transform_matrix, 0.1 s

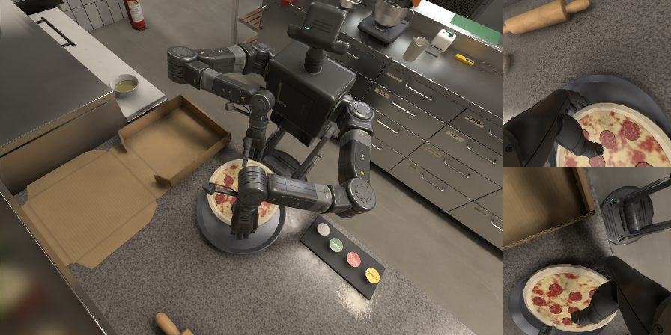R 414 30 59, 76 44 -47, -42 -22 -88, 79, tips 15 -1 124, 21 95 126, 4 92 126, -12 95 121, -28 97 106. L 565 130 49, -37 -32 -87, -69 -53 49, 80, tips 15 0 125, 21 -94 125, 4 -95 126, -12 -95 121, -28 -96 106. Base. Camera 788 266 765, -46 -26 -85, -64 76 12
right matrix: 0.496 -0.418 0.761 0.414 -0.868 -0.223 0.444 0.030 -0.016 -0.881 -0.473 0.059; gripper: 0.079; thumb: 0.015 -0.001 0.124; index: 0.021 0.095 0.126; middle: 0.004 0.092 0.126; ring: -0.012 0.095 0.121; little: -0.028 0.097 0.106
left matrix: 0.616 -0.693 -0.374 0.565 -0.787 -0.525 -0.323 0.130 0.027 0.494 -0.869 0.049; gripper: 0.080; thumb: 0.015 0.000 0.125; index: 0.021 -0.094 0.125; middle: 0.004 -0.095 0.126; ring: -0.012 -0.095 0.121; little: -0.028 -0.096 0.106
base: 0.000 0.000 0.000

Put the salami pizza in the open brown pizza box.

right matrix: 0.488 -0.449 0.749 0.398 -0.872 -0.234 0.429 0.019 -0.017 -0.863 -0.506 0.060; thumb: 0.015 -0.001 0.125; index: 0.021 0.094 0.126; middle: 0.004 0.094 0.126; ring: -0.012 0.095 0.122; little: -0.027 0.095 0.107
left matrix: 0.617 -0.673 -0.408 0.552 -0.786 -0.511 -0.347 0.122 0.025 0.535 -0.844 0.051; gripper: 0.079; thumb: 0.015 0.001 0.125; index: 0.021 -0.095 0.125; middle: 0.003 -0.092 0.126; ring: -0.012 -0.094 0.121; little: -0.028 -0.097 0.106
